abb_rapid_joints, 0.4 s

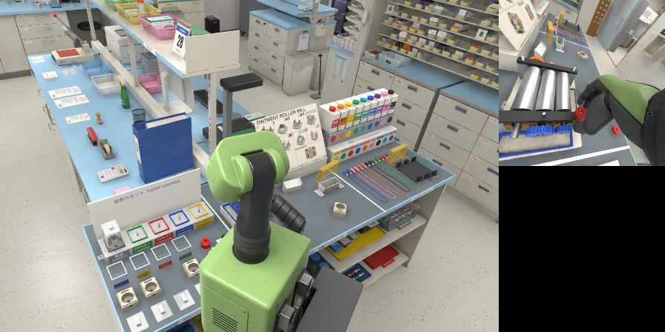R joints 28 41 44 -91 120, 396 -635 140, 10 -11 -99, -80 -60 -1, 36, tips 15 21 124, 24 72 125, 6 73 125, -10 40 65. Torso joints 919. Base. Camera -155 406 1209, 39 -71 -58, -86 -51 5
MoveAbsJ [27.8,40.9,44.3,-90.8,120.1], vmax, fine, tool0;
g_MoveTo 36.2;
Set_thumb [14.6,21.3,124.1];
Set_index [23.6,72.4,125.2];
Set_middle [6.2,72.7,125.0];
Set_ring [-9.9,40.5,65.3];
Set_torso [919.0];
Set_base [0.0,0.0,0.0];

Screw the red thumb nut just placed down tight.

MoveAbsJ [27.8,41.1,44.2,-89.7,112.7], vmax, fine, tool0;
g_MoveTo 35.9;
Set_thumb [14.8,21.5,124.1];
Set_index [23.6,72.7,125.2];
Set_middle [6.0,73.0,124.9];
Set_ring [-9.9,40.6,65.6];
